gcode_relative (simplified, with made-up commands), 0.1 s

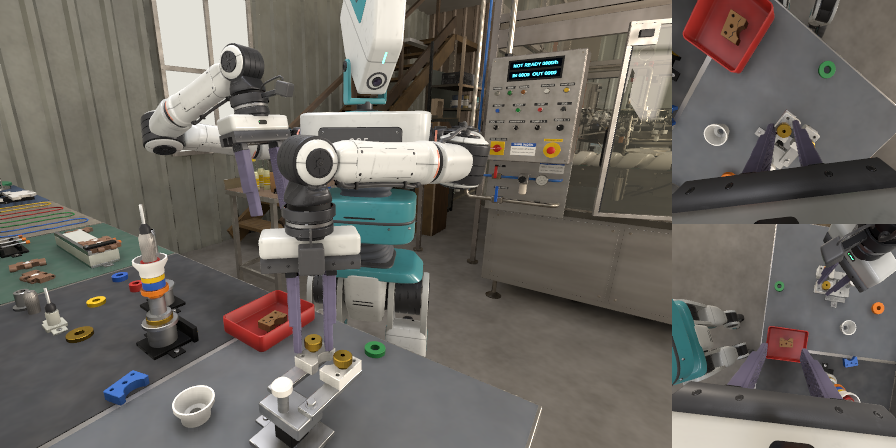R 403 -120 251, 9 19 -98, 91 -41 0, 61. L 585 18 99, 0 0 -100, -36 93 0, 32. Base. Camera 1008 165 405, -93 -24 -28, -25 97 -1

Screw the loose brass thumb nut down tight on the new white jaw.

T2 G91 G1 X0.0 Y0.0 Z0.0 A-0.1 B0.0 C12.7 S31.9
